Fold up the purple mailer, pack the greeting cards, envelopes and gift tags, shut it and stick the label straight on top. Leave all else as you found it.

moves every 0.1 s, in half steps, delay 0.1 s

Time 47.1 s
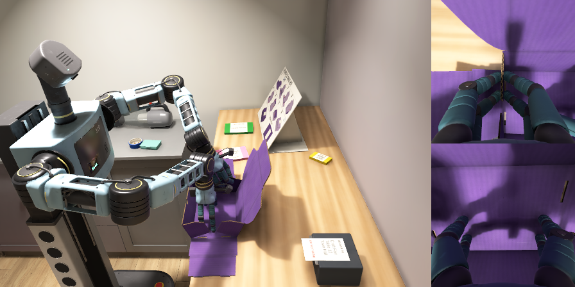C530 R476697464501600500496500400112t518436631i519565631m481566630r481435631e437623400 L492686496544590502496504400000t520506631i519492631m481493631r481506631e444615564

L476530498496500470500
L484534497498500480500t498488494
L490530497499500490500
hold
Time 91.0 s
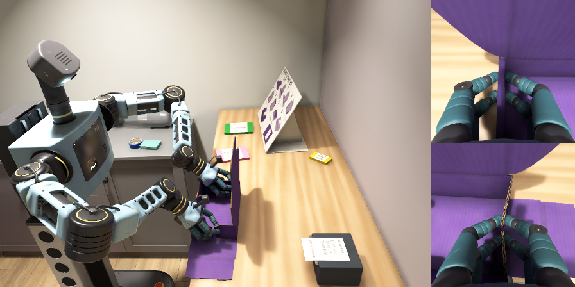C530 R480693440563578497496500400000t520495630i519507630m481506630r481494630e423622374 L496692492574567492489500401005t519509628i519488630m481488630r481509627e443628566

L494548502501494486500
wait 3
Lt500495497i500517492m500516492r500494497
Lt500487493i500528484m500527484r500483490
L494548504t500483490i500534478m500533478r500477486
Lr500477486
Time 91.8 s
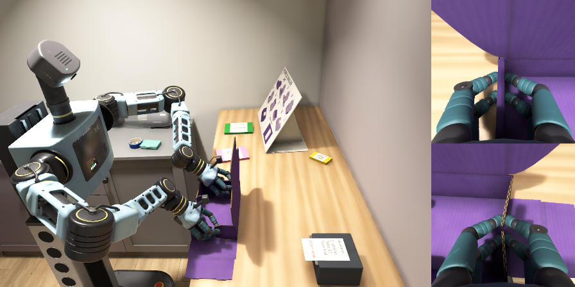C530 R480693440563578497496500400000t520495630i519507630m481506630r481494630e423622374 L496692492574566492489501401003t518507627i519488630m481488629r481508626e443628566

Rt498523485i501464473m501466474r501534475 L494546504i500533477r500478486
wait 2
L496538502501494492500t500492496i500518491m500518491r500488494
L496528502502492500500t500499500i500500501m500499500r500499500
L498518502504492504500t500502500i500498500m500498500r500502500
L500506500506494504500
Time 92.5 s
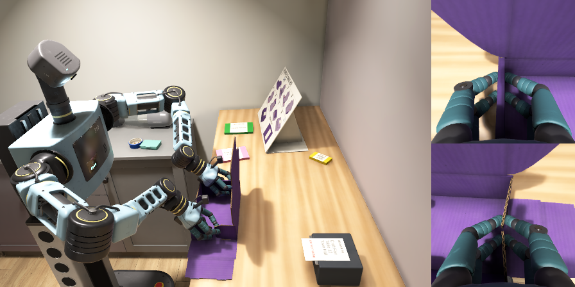C530 R480693440563578497496500400000t519495630i519507630m481506630r481494630e423622374 L495692492572569493490501401004t519508627i519488630m481488630r481508627e443628566

L504492500506496504500
L504484498506496506500
hold
L500490500t500499500
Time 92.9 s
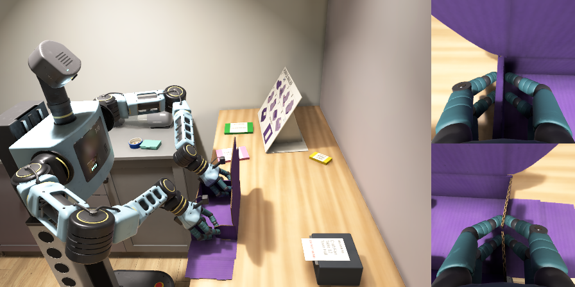C530 R480693440563578497496500400000t519495630i519507630m481506630r481494630e423622374 L496692492567574497492503400008t519510628i519485630m481485630r481510627e444627564

Lm500502500r500499500
Li500502499m500502499r500498499
Lm500503499
hold
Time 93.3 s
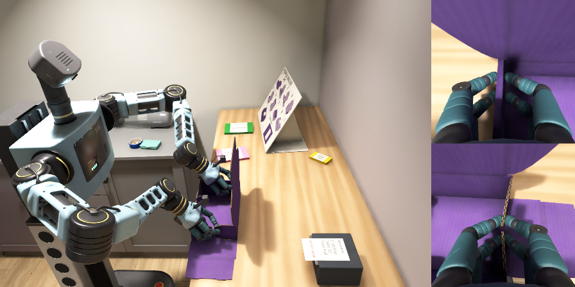C530 R480693440563578497496500400000t519495630i519507630m481506630r481494630e423622374 L496691492567574498493504400008t519510628i519485630m481485630r481511627e444626564

Lt500499499
Li500502500
L498502502m500503499r500498499
hold
Lt500498500
hold
Lr500497499
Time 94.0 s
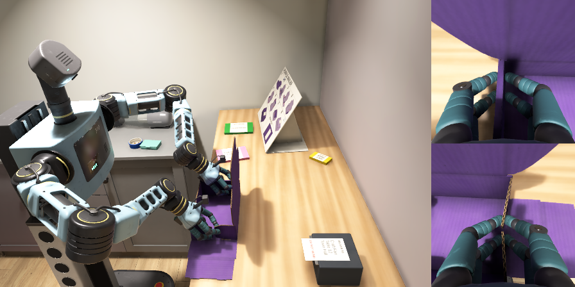C530 R480693440563578497496500400000t519495630i519507630m481506630r481494630e423622374 L495691492567574498493504400007t519509627i519486630m481486630r481510626e444626564

Li500502499
hold
Lt500499499
Lt500503499i500498499m500499499r500502500
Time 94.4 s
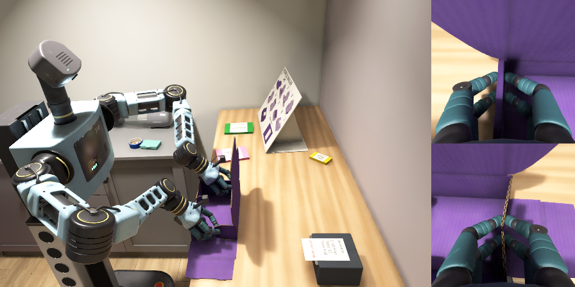C530 R480693440563578497496500400000t519495630i519507630m481506630r481494630e423622374 L495691492567574498493504400007t519509628i519486630m481486630r481509626e444626564

Lt500511501i500492500m500493500r500511503
Lt500515503i500490501m500491501r500515505
Lt500512503m500491501r500517504
Lt500506502r500508502
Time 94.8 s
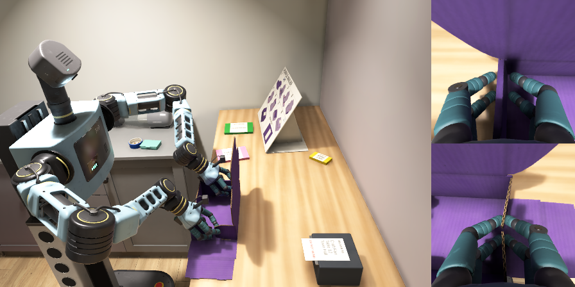C530 R480693440563578497496500400000t519495630i519507630m481506630r481494630e423622374 L495691492567574498493504400025t519520629i519479630m481480630r481519630e444626564

Lm500497501r500502501
Lt500500501
hold
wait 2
L506504502496502502500
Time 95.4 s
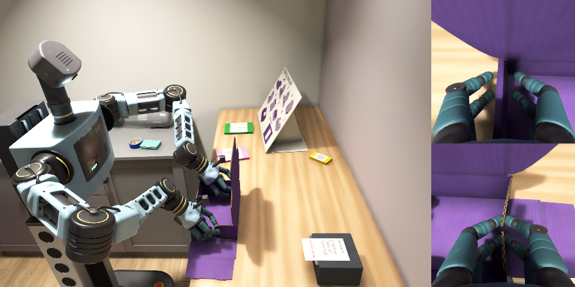C530 R480693440563578497496500400000t519495630i519507630m481506630r481494630e423622374 L495691492567574498493504400031t519524631i519476631m481476631r481524631e444626564

L510508503492506501500t500495500i500504500m500505500r500495500
hold
Lt500495500m500505500r500495500
Lt500495500i500504500m500505500r500495500
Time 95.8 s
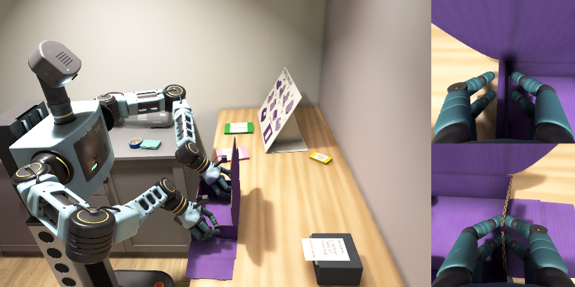C530 R480693440563578497496500400000t519495630i519507630m481506630r481494630e423622374 L496692492566575494491501400024t519520631i519479631m481479631r481520631e444626566

Lt500495500i500504500m500505500r500495500
Lt500495500i500504500m500505500r500495500
Lt500495500i500504500m500505500r500495500
Lt500495500i500504501m500505500r500499500
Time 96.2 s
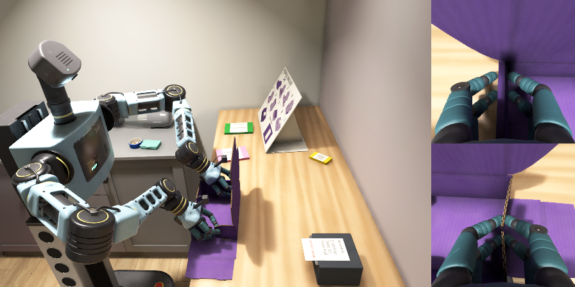C530 R480693440563578497496500400000t519495630i519507630m481506630r481494630e423622374 L497692492566575494490500400015t519514631i519483631m481485631r481516631e443626566

Lt500495500i500504501m500505500r500501500
Lt500500499i500504501m500501500
Li500506500
Lt500497499i500502499m500503499r500497499
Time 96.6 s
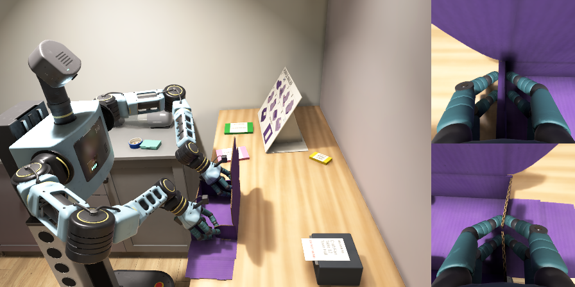C530 R480693440563578497496500400000t519495630i519507630m481506630r481494630e423622374 L496692492566575494490501400009t519512631i519487632m481487632r481516631e443626566

Lt500492498i500507497m500509497r500491497
Lt500488496i500512494m500515494r500485494
Lt500487495i500516492m500517492r500484493
L498504500498500496500t500489495m500517492r500489495
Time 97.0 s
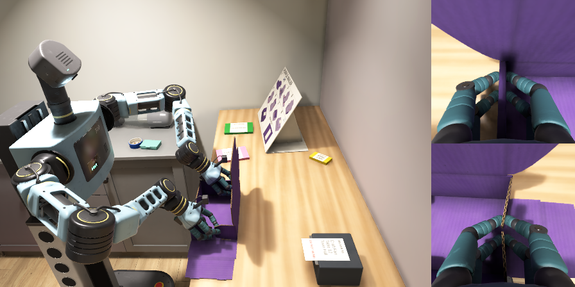C530 R480693440563578497496500400000t519495630i519507630m481506630r481494630e423622374 L497692492566575494490501400004t519510631i519489631m481489631r481510630e443626566

L498506500499500492500
L498512500499500488500
L496516500499500488500m500516493
L496520500499500488500
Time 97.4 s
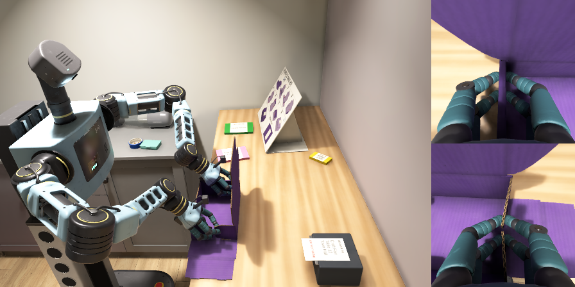C530 R480693440563578497496500400000t519495630i519507630m481506630r481494630e423622374 L497692492570571494490501400004t519509631i519489631m481489631r481509629e443627566

L496524500497500488500
L494528502497500486500i500515493r500489495
L494532502497500484500
L494534502e501522492
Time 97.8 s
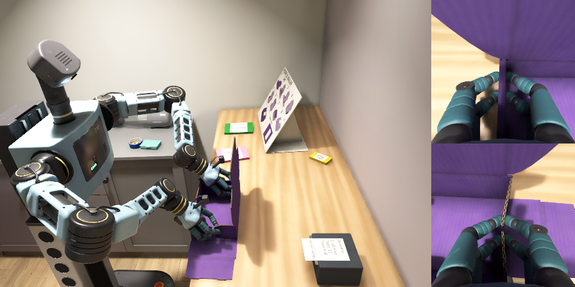C530 R480693440563578497496500400000t519495630i519507630m481506630r481494630e423622374 L497692492572569493490500401004t519509631i519489631m481489631r481509629e443628566

L496536502499498484500
L496538502
R502502500500500500500 L502502500500500500500
hold
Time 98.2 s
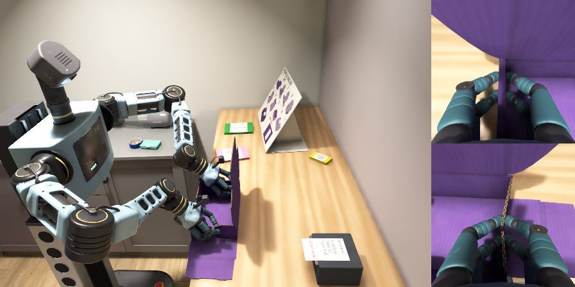C530 R480693440563578497496500400000t519495630i519507630m481506630r481494630e423622374 L497692492572569492489500401004t519509631i519489631m481489631r481509629e443628566

hold
hold
hold
L500506500
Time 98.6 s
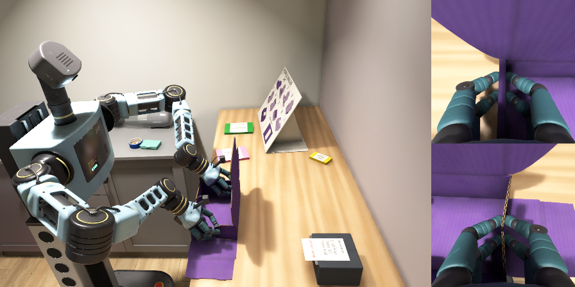C530 R480693440562578497495500400000t519495630i519507630m481506630r481494630e423622374 L497692492570571493490500401004t519509630i519489631m481489631r481509629e443627566

L500510500498500494500
L500514500
L500518500499500492500
L500522500
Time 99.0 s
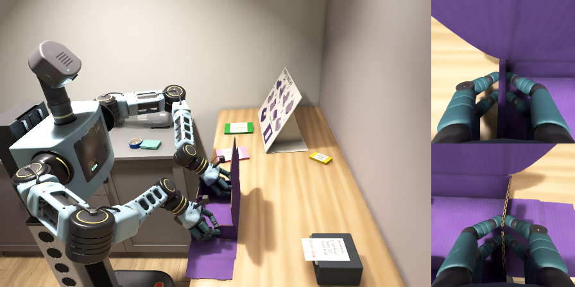C530 R480693440562578497495500400000t519495630i519507630m481506630r481494630e423622374 L497693492571570493490500401004t519509630i519489631m481489631r481509629e443627566

L500526500
L500526500499500492500
hold
hold
hold
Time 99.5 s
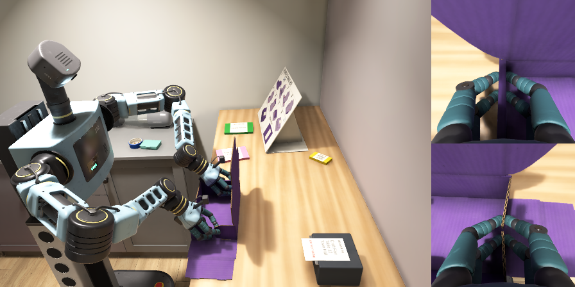C530 R480693440562578497495500400000t519495630i519507630m481506630r481494630e423622374 L497693492571570492489500401004t519509630i519489631m481489631r481509629e443627566

L500524500499498488500
hold
L500524500499498486500
L500522500499498484500
L498522500501498482500
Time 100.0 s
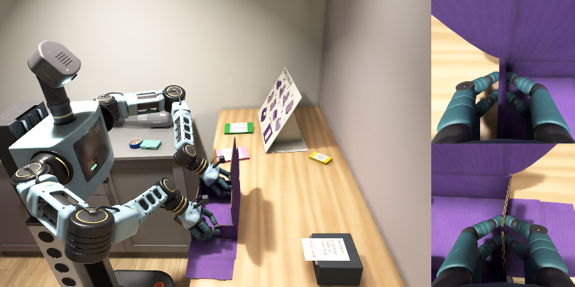C530 R480693440562578497495500400000t519495630i519507630m481506630r481494630e423622374 L497693492571570492490500401004t519509630i519489631m481489631r481509629e443628566

L498522500501498482500
L498522500499498482500
L498522500499498482500
hold
hold
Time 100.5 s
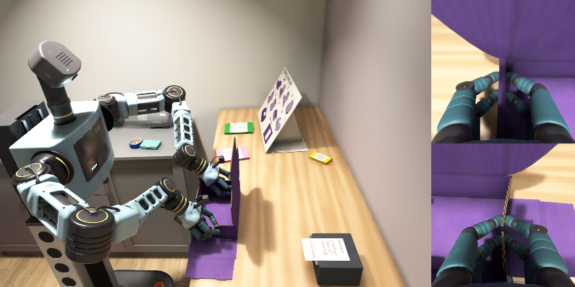C530 R480693440562578497495500400000t519495630i519507630m481506630r481494630e423622374 L497692492572569492490500401004t519509631i519489631m481489631r481509629e443628566

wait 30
L498522500500498480500
L498522500500498476500
L498522500500498474500e505514484
L500524500500498474500e508508481
L500526500e508508481
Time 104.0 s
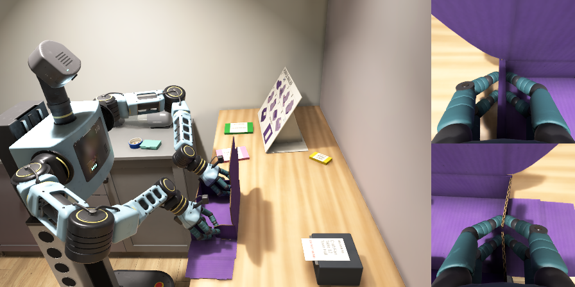C530 R480693440563578497495500400000t519495630i519507630m481506630r481494630e423622374 L496692492573567492489500401004t518509630i519489631m481489631r481509629e443627566

Le505516484
hold
hold
hold
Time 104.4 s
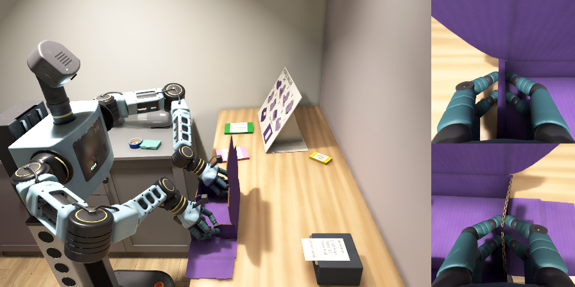C530 R479692440563577497496500400000t519495630i519507630m481506630r481494630e423622374 L496691492575566492488501401004t518508630i519488631m481489631r481509629e444625565

L500530498498496480500e510506475
L500530498498496476500e515490465
L500530498498496474500e520476451
Re502502502 L502532500498494474500e520476445
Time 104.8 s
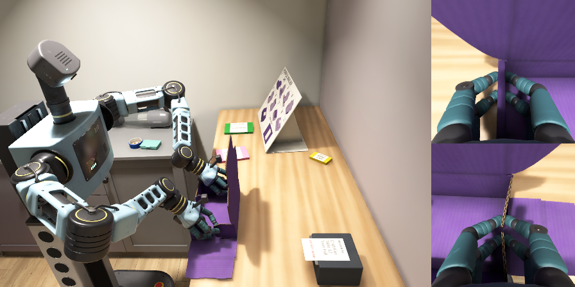C530 R479692440563577497495500400000t519495630i519507630m481506630r481494630e423622374 L496691492576564491488500401004t518508630i519488631m481488631r481508629e444622564

L504534500500494476500e518494453
Le511514465
L504536502
hold
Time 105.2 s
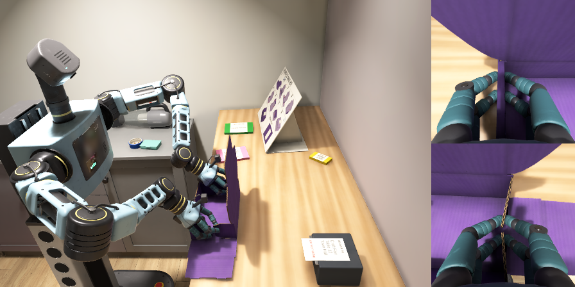C530 R479692440564577497495500400000t519495630i519507630m481506630r481494630e423621374 L496690492577562490488499401004t518507630i519487631m481487632r481508628e446614560

hold
hold
L504534502501492486500t500486492i500527485m500528485r500481490
L504530502503492492500t500478486i500538474m500538474r500471480
L504526502502492498500t500477486i500538473m500539473r500470479
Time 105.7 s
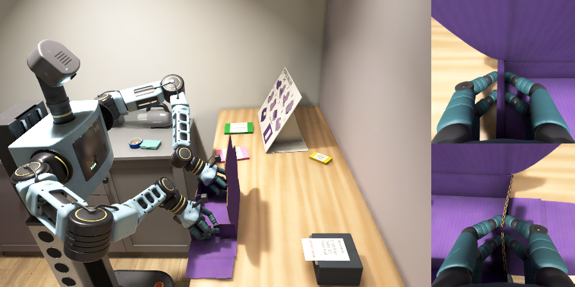C530 R479692440563577497495500400000t519495630i519507630m481506630r481494630e423621374 L496691492577563490487499401004t518507630i519487631m481487632r481507628e446614560

L502520502502494500500
L500512502502496502500
L500508502502498502500
L500506500502496502500
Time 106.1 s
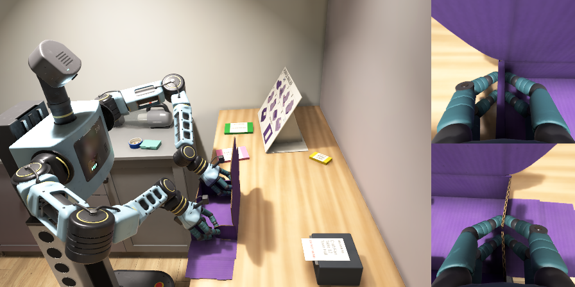C530 R480693439562578497495500400000t519495630i519507630m481506630r481494630e423621374 L497692492572569492489500401002t518507629i519488631m481488631r481507628e446613560

hold
hold
hold
hold
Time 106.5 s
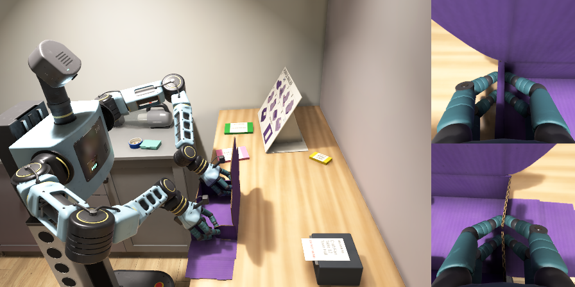C530 R480693439562578497495500400000t519495630i519507630m481506630r481494630e423621374 L497692492571570493490501400002t518507629i519488631m481488631r481507628e446613559

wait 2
L500506502498502500500
L500508504496504498500
L498510504494504496500
L498512502495502492500
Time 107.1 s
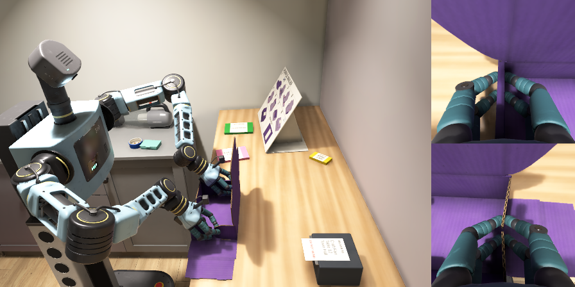C530 R480693439562578497496500400000t519495630i519507630m481506630r481494630e423621374 L497692492572569492489500401002t518507629i519488631m481488631r481507628e446613560

L498516502497500490500e502516498
L498518502497500488500e502516496
Le502518496
L498518502497502488500
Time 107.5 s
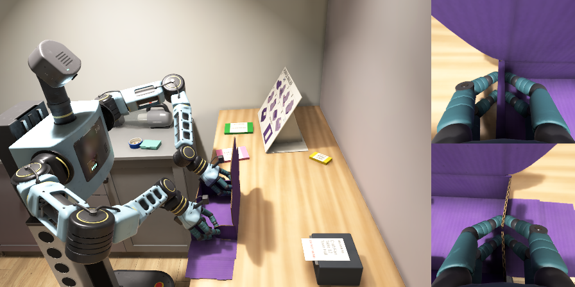C530 R480693440562578497495500400000t519495630i519507630m481506630r481494630e423622374 L497692492573568491489499401002t518507630i519488631m481488631r481507628e446613560

hold
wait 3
L498520502499500486500
L498522502499498484500
L496524502499498482500
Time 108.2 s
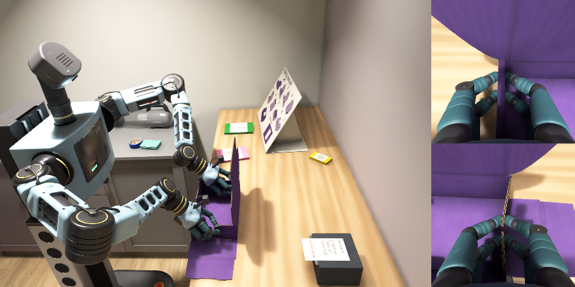C530 R480693440562578497495500400000t519495630i519507630m481506630r481494630e423622374 L497692492573568491489499401002t518507629i519488631m481488631r481507628e446613560

L496526502500498480500
hold
hold
hold
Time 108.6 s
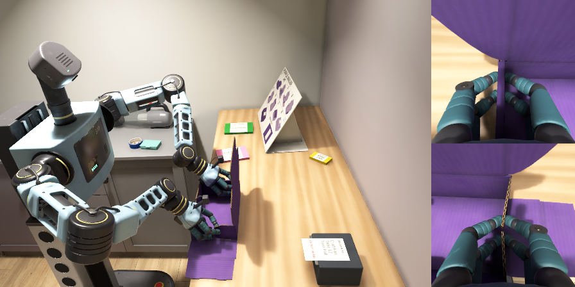C530 R480693440562578497495500400000t519495630i519507630m481506630r481494630e423622374 L497692492574567492489499401002t518507629i519488631m481488631r481507628e446614560

hold
Lt500482490i500531481m500532480r500477486
L496530502499496484500t500486492i500526485m500528484r500482489
Lt500488494i500523488m500524487r500485492
Lt500490495i500520490m500521489r500488494
L496530502501496484500t500491496i500518492m500519491r500490495
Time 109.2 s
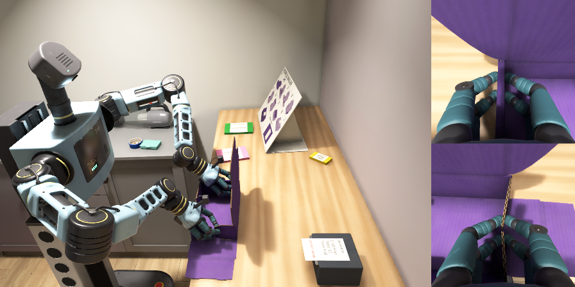C530 R480693440562578497495500400000t519495630i519507630m481506630r481494630e423622374 L497692492574567492489499401003t518507630i519487631m481487631r481507628e446614560

Lt500492497i500517493m500518492r500492496
L496530504t500493497i500516493m500517493r500493497
Lt500493497i500515494m500516493r500493497
Rt500523485i500465474r500534474 Lt500494497i500514494m500515493r500494497
Lm500515494r500494498
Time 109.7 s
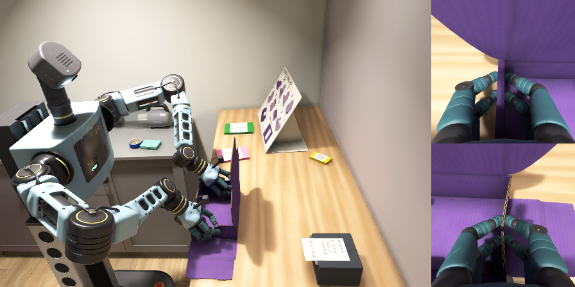C530 R480693440562578497495500400000t519495630i519507630m481506630r481494630e423622374 L497692492573568492490500401004t518508630i519487631m481487631r481508629e446614560

Lt500494498i500513495m500514494
Lr500494498
L498528502501498484500t500497499i500507498m500507498r500497499
L498524502501498488500t500500499i500500499m500501500r500500499
L498520502501498490500t500502500i500498500m500498500r500502500
L498514502501498492500t500504500i500496500m500496500r500504500
L498508504501498492500t500512501i500490500m500490499r500512501
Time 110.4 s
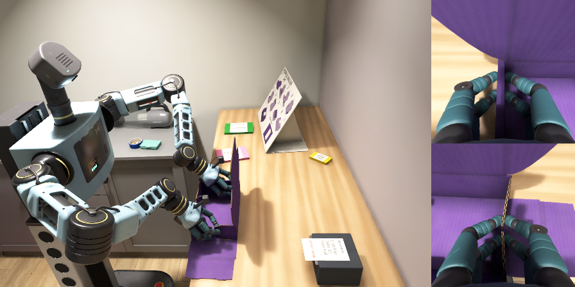C530 R480693440562578497496500400000t519495630i519507630m481506630r481494630e423622374 L497692492572569492489500401007t518509630i519485631m481485632r481509629e446614560

L500502504501498492500t500515501i500488500m500489499r500515502
L500498502504494494500t500511500i500493499m500493499r500511501
L500494500508490499500t500505500r500506501
L500492500510490501500
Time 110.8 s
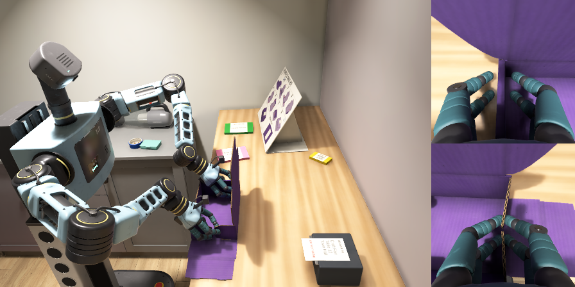C530 R480693440562578497496500400000t519495630i519507630m481506630r481494630e422622374 L496692492571570493490500400031t518523631i519475631m481476631r481521630e446613560

hold
L500496500504496498500r500501500
Lt500501500
hold
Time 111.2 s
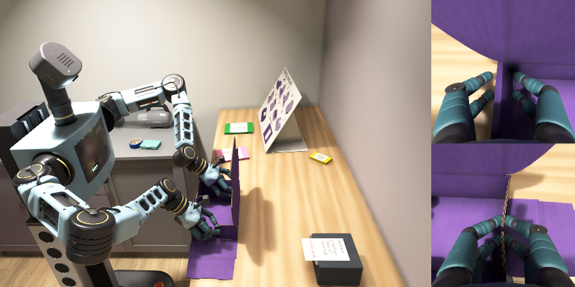C530 R480693440562578497496500400000t519495630i519507630m481506630r481494630e422622374 L497691492571570499494505400031t518523631i519476631m481476631r481524631e447613557

Lr500499500
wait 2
L498502502496504500500t500496500i500509500m500505500r500501500
L498502502494506502500
L498502502492508501500t500496500i500504500e494494520
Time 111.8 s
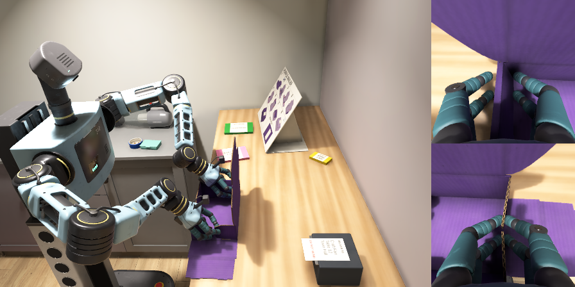C530 R480693440562578497496500400000t519495630i519507630m481506630r481494630e423622374 L497691492571570499495504400030t518523631i519477631m481476631r481525631e447613557

L498502502492508501500t500496500i500504500m500505500
L498504502494506500500t500496500m500505500
L500506502496504498500t500496500
L500508500t500499500i500503499m500503499r500495499
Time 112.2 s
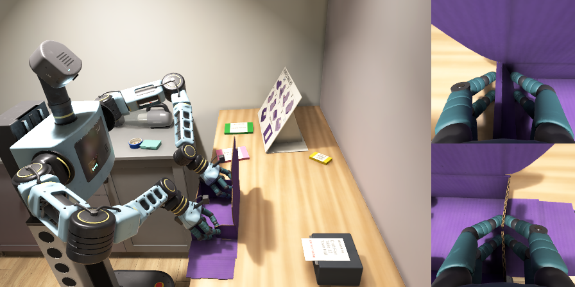C530 R480693440562578497496500400000t519495630i519507630m481506630r481494630e423622374 L497692492571570493491500400018t518518631i519483631m481482631r481526631e446612559

L498508500t500496498i500509497m500508497r500489497
L498508500498500498500t500493497i500514495m500513495r500484496
L498508500498500496500t500492496i500515494m500514494r500485495
Lt500493497i500515493m500514493r500488496
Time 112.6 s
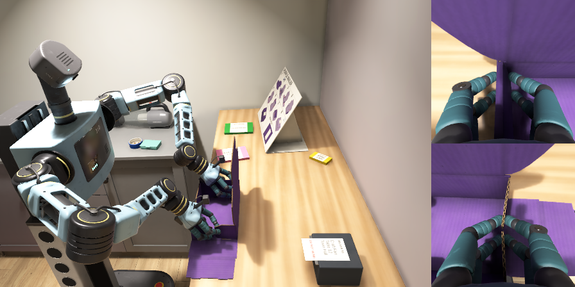C530 R480693440562578497496500400000t519495630i519507630m481506630r481494630e423622374 L497692492571570492490499401012t518514629i519486630m481486630r481519629e446613560

Li500516493m500515493r500493498
Lt500497499i500515493r500497500
Li500515493r500500501
hold
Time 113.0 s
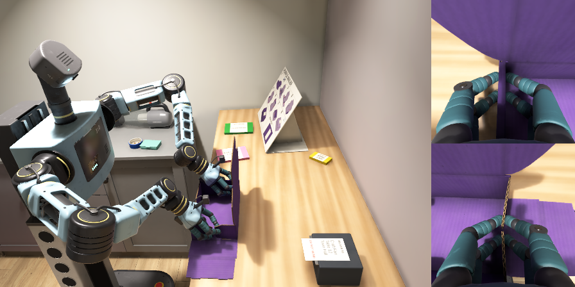C530 R480693440562578497496500400000t519495630i519507630m481506630r481494630e423622374 L497692493571570493491500400005t518510627i519488629m481488629r481510627e446613560

hold
L496506496500502496500t500491496i500523487m500523487r500489495
Lt500485492i500531479m500531479r500480488
L494506496500500494500r500480488
L494506494500500494500t500485492i500531479r500481489
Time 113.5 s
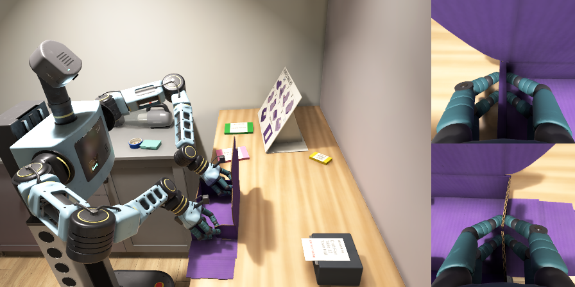C530 R480693440562578497496500400000t519495630i519507630m481506630r481494630e423622374 L497692493571570494491500400003t518509627i519490629m481490629r481509627e446613559

L494506494500500494500
L494506496500500494500
L494506496501500492500
hold
L492508495
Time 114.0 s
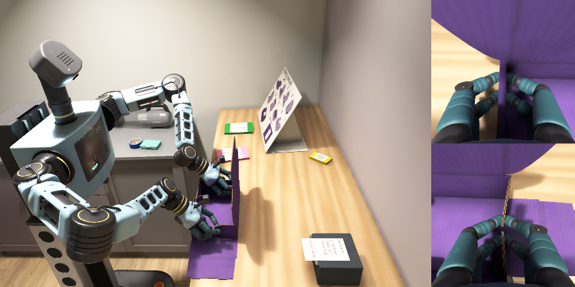C530 R480693440562578497496500400000t519495630i519507630m481506630r481494630e423622374 L497692493571570495492501400003t518509627i519490629m481490629r481509627e446613559

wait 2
L492510495501500492500i500530480m500529481r500478486
L490514495501500490500
L490516495501498488500
L488518495
L488522495499498486500
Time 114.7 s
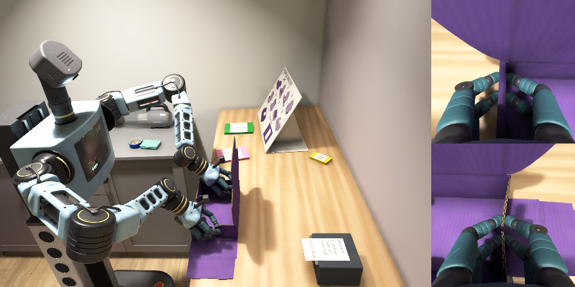C530 R480693440562578497496500400000t519495630i519507630m481506630r481494630e423621374 L497693493572569496492502400003t518509627i519490629m481490629r481509627e446613559

L488524495
L488524495501500486500
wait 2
L490524495501498486500t500486492i500528481m500528482r500480487
L492524497503496486500t500487493i500526483m500525484r500482489
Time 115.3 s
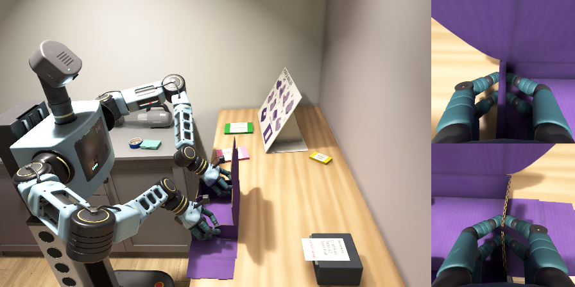C530 R480693440562578497496500400000t519495630i519507630m481506630r481494630e423622374 L497693493572570495492501400003t518509627i519490629m481490629r481509627e446613559

Lt500489495i500524485m500524486r500484491
L494524498505496484500t500490495i500523486m500523487r500485492
L494524500i500522487m500522487r500486492
L494524500505494484500m500521488
